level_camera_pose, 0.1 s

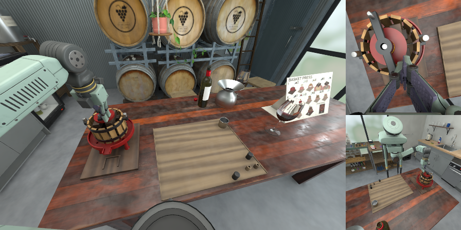R -286 318 371, -4 98 20, 100 5 -3, 0. Base. Head 0 40. Camera 554, 0 64 77, 100 0 0
R429579343496598520600505497000 B500500500 E500500

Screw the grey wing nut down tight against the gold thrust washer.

R427579342496598519600504498000
